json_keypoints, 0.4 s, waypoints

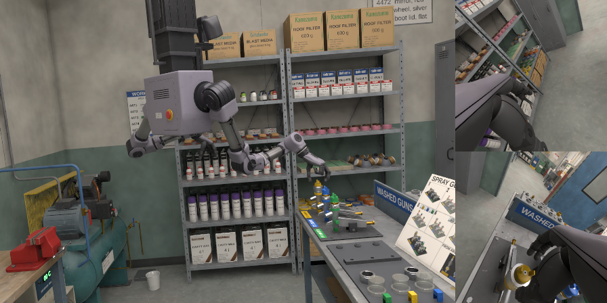R 579 -277 182, 1 0 -100, 56 -83 0, 57, tips 15 10 124, 24 82 126, 5 82 125, -11 41 62, -27 38 57. L 401 362 283, 0 0 -100, -100 0 0, 96, tips 15 12 123, 26 -105 124, 5 -106 125, -16 -106 122, -40 -102 103. Base. Camera -892 -1358 583, 64 76 -13, 76 -65 -8
{"right": {"points": [577.9, -277.3, 301.5, 557.2, -245.3, 181.4, 600.4, -309.0, 181.7], "thumb": [14.5, 10.0, 124.4], "index": [23.7, 81.8, 125.6], "middle": [5.0, 82.1, 125.3], "ring": [-11.5, 40.9, 62.5], "little": [-27.1, 37.7, 57.1]}, "left": {"points": [400.7, 362.2, 402.7, 342.7, 362.2, 282.7, 458.7, 362.2, 282.7], "thumb": [15.0, 12.0, 123.1], "index": [25.9, -105.4, 124.4], "middle": [5.0, -106.2, 125.3], "ring": [-16.1, -106.3, 121.7], "little": [-39.7, -102.0, 103.2]}, "base": [0.0, 0.0, 0.000]}

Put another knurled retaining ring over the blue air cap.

{"right": {"points": [578.8, -277.2, 333.7, 557.1, -245.5, 213.7, 600.2, -309.0, 213.7], "thumb": [14.6, 10.8, 124.4], "index": [23.9, 82.1, 125.6], "middle": [5.0, 82.3, 125.3], "ring": [-11.5, 40.2, 65.4], "little": [-27.1, 37.5, 59.7]}, "base": [-0.1, -0.1, 0.000]}
